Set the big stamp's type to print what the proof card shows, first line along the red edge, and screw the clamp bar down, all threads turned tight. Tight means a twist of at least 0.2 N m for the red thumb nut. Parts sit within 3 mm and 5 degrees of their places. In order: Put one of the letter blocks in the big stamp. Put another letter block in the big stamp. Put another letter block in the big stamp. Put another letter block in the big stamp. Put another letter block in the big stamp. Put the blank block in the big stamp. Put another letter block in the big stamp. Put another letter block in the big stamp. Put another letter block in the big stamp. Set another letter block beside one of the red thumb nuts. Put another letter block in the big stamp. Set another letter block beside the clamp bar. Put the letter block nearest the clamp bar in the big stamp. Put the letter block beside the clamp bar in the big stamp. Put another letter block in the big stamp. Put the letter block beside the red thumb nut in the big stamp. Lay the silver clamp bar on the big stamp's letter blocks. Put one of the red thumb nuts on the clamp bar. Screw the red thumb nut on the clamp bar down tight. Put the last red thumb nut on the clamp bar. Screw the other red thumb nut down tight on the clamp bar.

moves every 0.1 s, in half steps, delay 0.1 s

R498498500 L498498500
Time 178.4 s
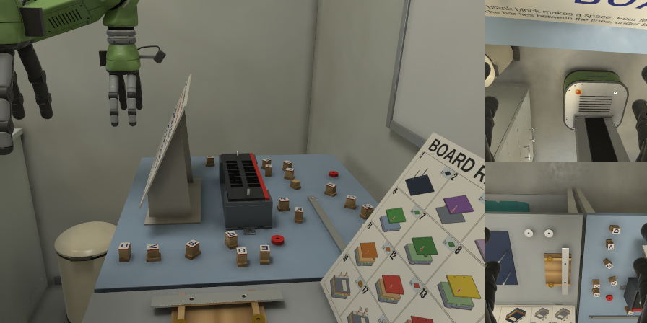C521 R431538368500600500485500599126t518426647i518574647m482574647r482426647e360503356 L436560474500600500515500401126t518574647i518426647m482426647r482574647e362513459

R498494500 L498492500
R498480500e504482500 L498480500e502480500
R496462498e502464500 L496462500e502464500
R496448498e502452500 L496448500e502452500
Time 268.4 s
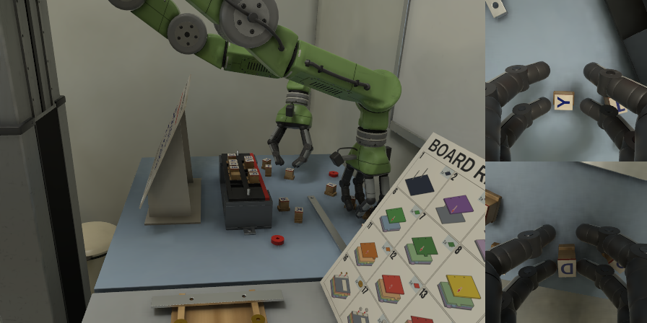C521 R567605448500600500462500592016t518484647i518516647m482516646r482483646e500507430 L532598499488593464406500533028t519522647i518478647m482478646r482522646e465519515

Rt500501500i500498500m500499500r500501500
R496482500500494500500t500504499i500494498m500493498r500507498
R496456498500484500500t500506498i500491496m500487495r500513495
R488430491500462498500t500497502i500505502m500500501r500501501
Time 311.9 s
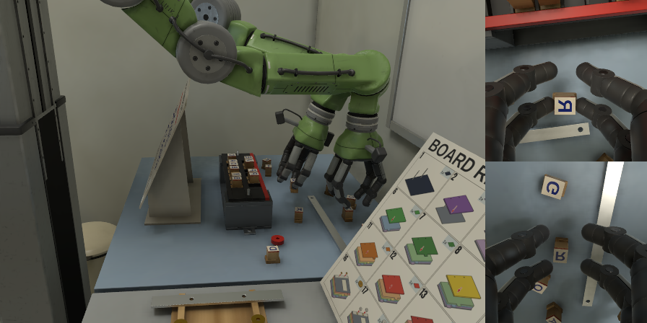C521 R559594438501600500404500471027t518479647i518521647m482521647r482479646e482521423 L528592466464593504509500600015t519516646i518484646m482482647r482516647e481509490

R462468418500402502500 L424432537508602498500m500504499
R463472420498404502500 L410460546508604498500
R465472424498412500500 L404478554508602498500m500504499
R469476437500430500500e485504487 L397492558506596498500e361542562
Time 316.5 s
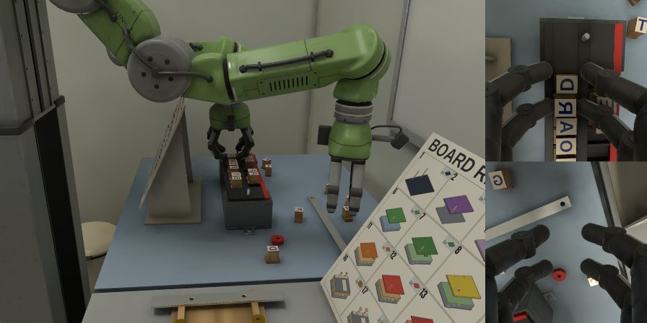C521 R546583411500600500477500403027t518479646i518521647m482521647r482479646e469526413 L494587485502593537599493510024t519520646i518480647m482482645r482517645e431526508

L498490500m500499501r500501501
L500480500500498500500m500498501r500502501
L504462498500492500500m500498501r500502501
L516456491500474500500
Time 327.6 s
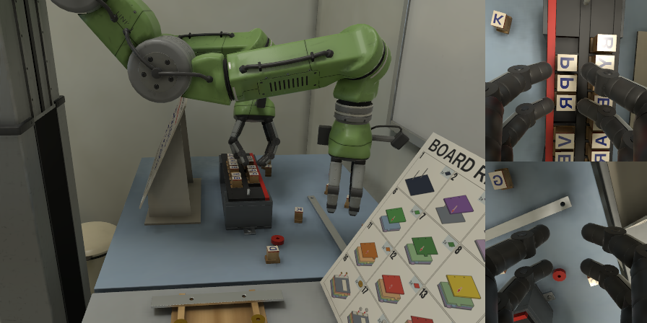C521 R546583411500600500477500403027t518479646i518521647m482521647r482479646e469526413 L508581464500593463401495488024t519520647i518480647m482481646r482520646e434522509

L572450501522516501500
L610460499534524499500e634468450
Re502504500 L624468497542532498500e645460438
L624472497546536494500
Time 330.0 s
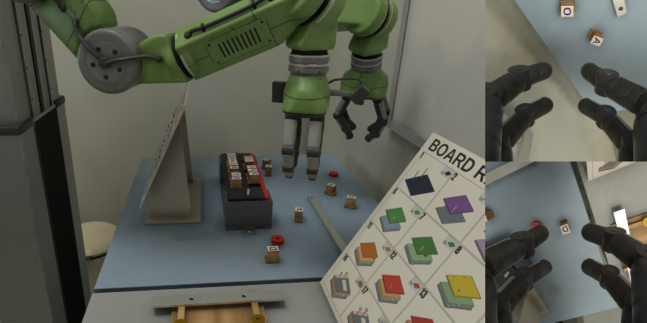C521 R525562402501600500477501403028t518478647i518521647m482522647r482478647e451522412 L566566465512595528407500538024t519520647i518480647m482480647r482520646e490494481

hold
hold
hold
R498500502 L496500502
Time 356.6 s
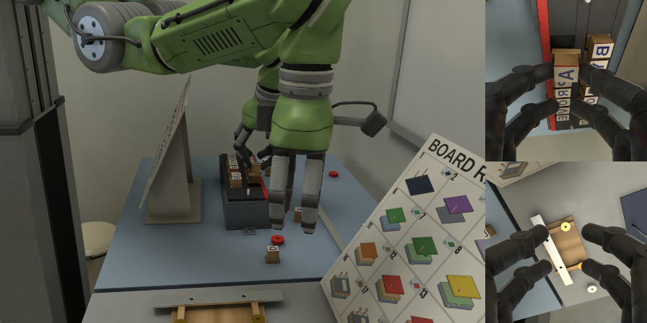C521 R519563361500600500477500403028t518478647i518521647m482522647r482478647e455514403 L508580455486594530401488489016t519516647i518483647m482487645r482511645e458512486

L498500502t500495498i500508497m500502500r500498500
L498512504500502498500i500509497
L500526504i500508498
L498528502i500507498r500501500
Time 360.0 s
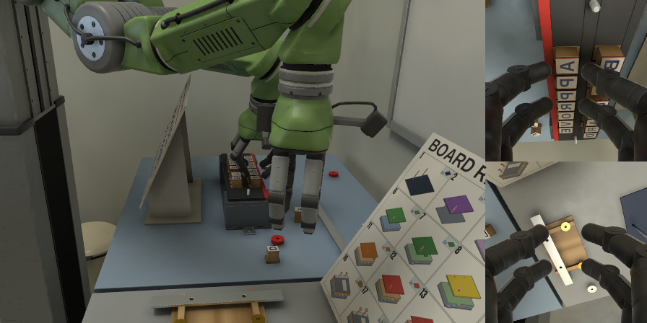C521 R519563361500600500477500403028t518478647i518521647m482522647r482478647e455514403 L508582456492595530401495490025t519520646i518479647m482480647r482520646e455515487

L501402488490500498500
L503388472482500497500
L508394444478500497500
L512416416474498497500e523462471
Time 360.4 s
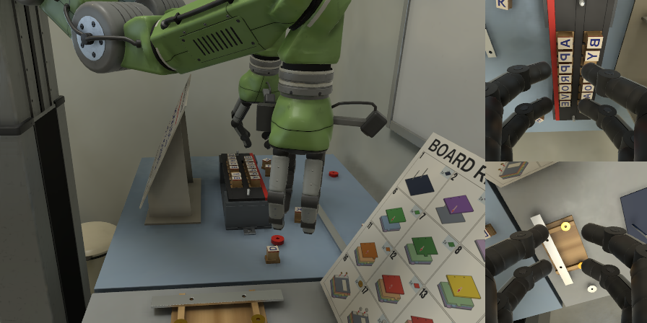C521 R519563361500600500477500403028t518478647i518521647m482522647r482478647e455514403 L509562449495598519401496491025t519520646i518479647m482480647r482520646e455507487

L515448393472498497500
L517476381470500497500
L517498379470500495500
L515520385468498493500
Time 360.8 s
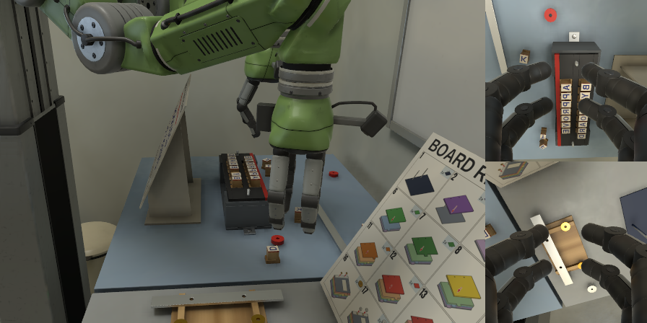C521 R519563361500600500477500403028t518478647i518521647m482522647r482478647e455514403 L513555424497600500401497491025t519520646i518479647m482480647r482520646e460503478

L512554398466498493500
L510584418466498493500
L506608444468498493500
L503620466470498493500
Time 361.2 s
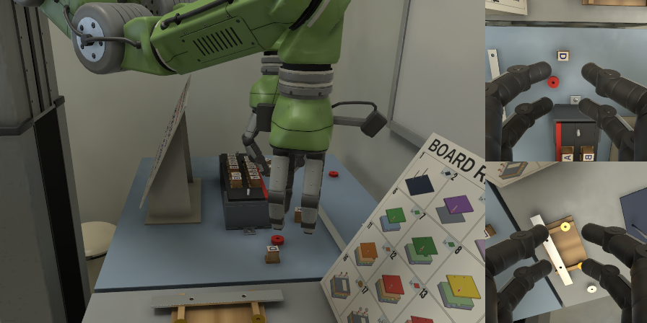C521 R519563361500600500477500403028t518478647i518521647m482522647r482478647e455514403 L516568407500598481401498489025t519520646i518479647m482480647r482520646e462507475

L503626482472500493500
L500616492476500493500
L498594500484498493500
L498564504490498494500
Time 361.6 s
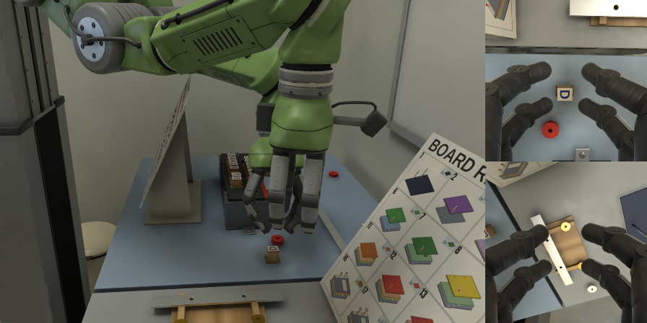C521 R519563361500600500477500403028t518478647i518521647m482522647r482478647e455514403 L516594402503594465401499489025t519520646i518479647m482480647r482520646e461517477

L498530504
L498510504
hold
hold
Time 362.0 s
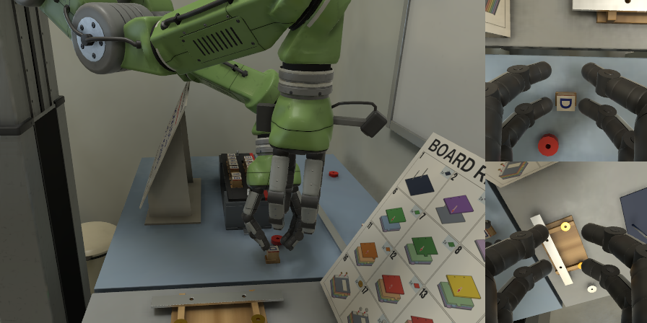C521 R519563361500600500477500403028t518478647i518521647m482522647r482478647e455514403 L517598402505593463401501489025t519520646i518479647m482480647r482520646e461518478

hold
L498512504500500502500t500502500i500499499m500498500r500502500
L498522504
L498524504t500501500i500499500
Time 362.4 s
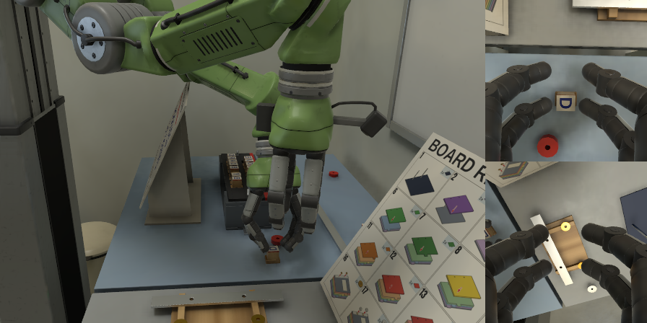C521 R519563361500600500477500403028t518478647i518521647m482522647r482478647e455514403 L517600403504593463401500489026t519521646i518479647m482479647r482521646e461518478

L498516502
L498508502
L498500502
hold
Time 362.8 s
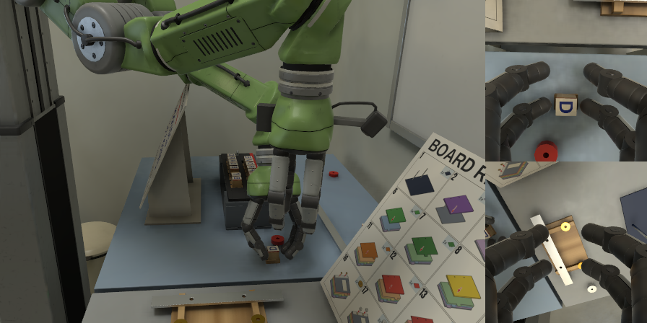C521 R519563361500600500477500403028t518478647i518521647m482522647r482478647e455514403 L517603403504593463401500489028t519522646i518478647m482478647r482522646e462518477

hold
Lt500498500i500503500m500503500r500498500
Lt500496500i500505500m500505500r500496500
Lt500496500i500505500m500505500r500496500
Lt500496500i500504500m500504500r500496500
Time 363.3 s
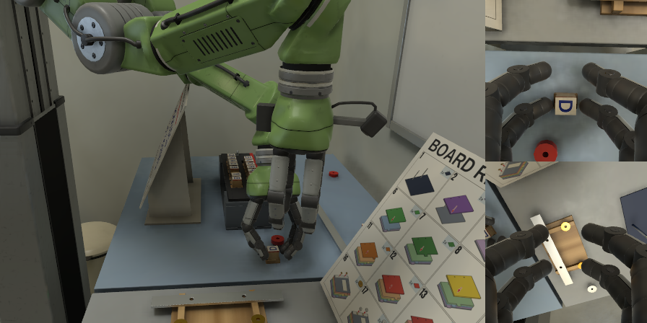C521 R519563361500600500477500403028t518478647i518521647m482522647r482478647e455514403 L517603403504593463401500489022t519519646i518481647m482481647r482520646e462518477

Lt500497499i500505498m500505498r500495499
Lt500491497i500514495m500514495r500487495
L498494502t500487495i500521491m500521491r500479491
L498470502i500516493r500481492
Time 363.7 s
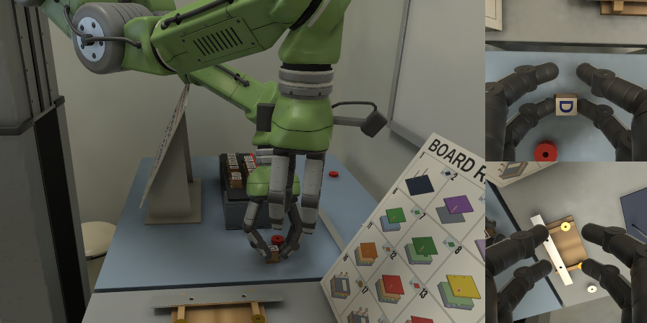C521 R519563361500600500477500403028t518478647i518521647m482522647r482478647e455514403 L517603403504593463401500489010t519514645i518488645m482485646r482517646e462518477

L498440506t500506503i500489504m500499501r500499501
L497412522498500502500
L492400542500500504500m500499501e476506539
L489410572500500504500e470514551
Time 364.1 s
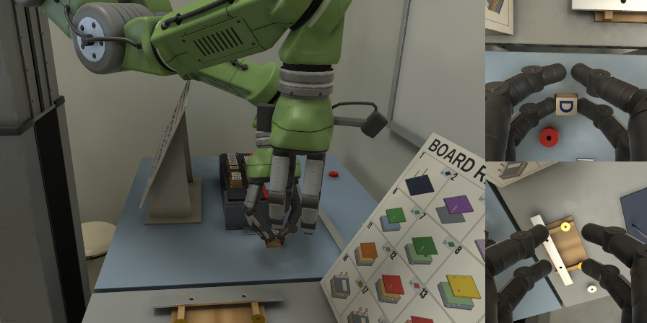C521 R519563361500600500477500403028t518478647i518521647m482522647r482478647e455514403 L516590406504592462401499488011t519514646i518487645m482483647r482517647e457519483

L484432595500500506500
L483460615500502506500r500497499
L483480623502502506500m500502499
L480492625502502506500
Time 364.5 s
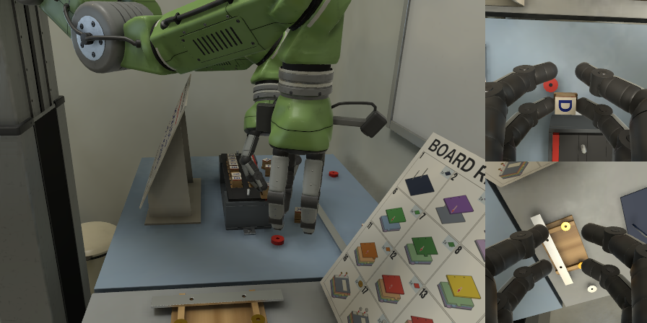C521 R519563361500600500477500403028t518478647i518521647m482522647r482478647e455514403 L514577426501592462401497489015t519515646i518484646m482483647r482517647e449522496

L480494625500500506500m500503499
L480496625500500506500
L480496625502502506500m500503499
L480498627502502506500r500497499
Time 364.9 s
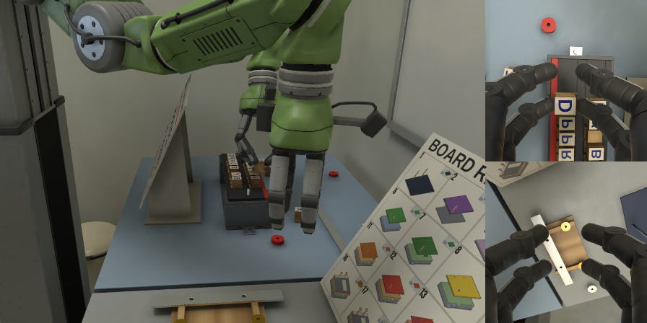C521 R519563361500600500477500403028t518478647i518521647m482522647r482478647e455514403 L510576451498592461401493489015t519515646i518484646m482483647r482516647e439523507

L480498627m500504498
L481500621502500504500e471502519
L483504609502500504500m500504499r500496499e481502513
L489516578e492504508
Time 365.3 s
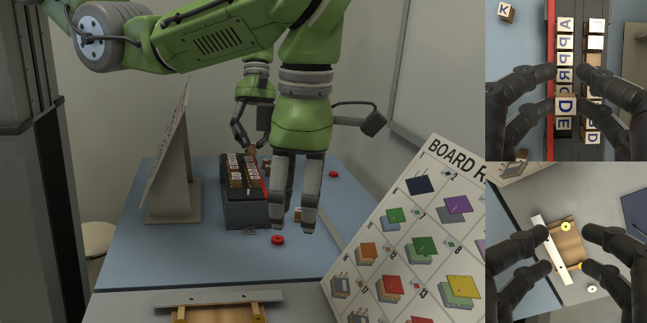C521 R519563361500600500477500403028t518478647i518521647m482522647r482478647e455514403 L507575474496592461401491489015t519515646i518484646m482484646r482517647e433523511

L492526542e498506504
L495522518502502502500e502506500
Lm500505499e502502500
hold
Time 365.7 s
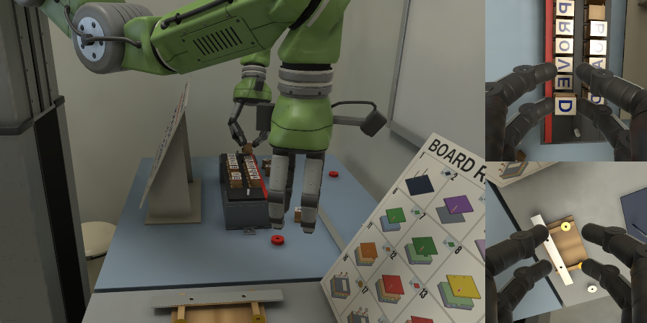C521 R519563362500600500477500403028t518478647i518521647m482522647r482478647e455514403 L505579484494592461401489489015t519515646i518484646m482483647r482516647e432524511

Lr500495499
hold
L498502500m500505498
L498514500500498502500
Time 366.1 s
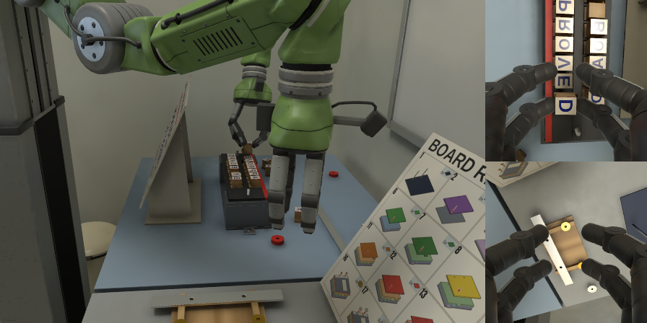C521 R519563361500600500477500403028t518478647i518521647m482522647r482478647e455514403 L505580485494592462401489490015t519515646i518484646m482484647r482516647e432524511

L498526500502498502500r500495498
L496526502
L498518502
L498512502
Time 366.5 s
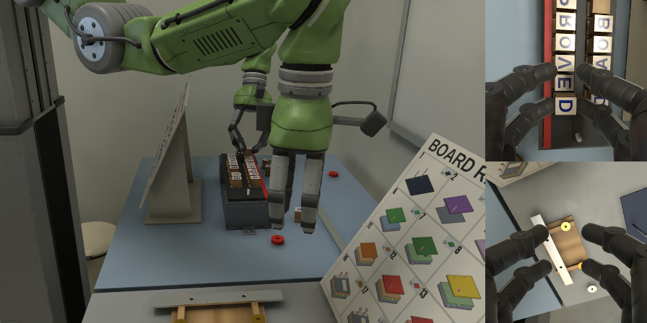C521 R519563361500600500477500403028t518478647i518521647m482522647r482478647e455514403 L505584484493592463401488489015t519515646i518484646m482484647r482516647e432525511

L500506500r500494498
L500504502
L502502502m500506498
L498504500500500494500
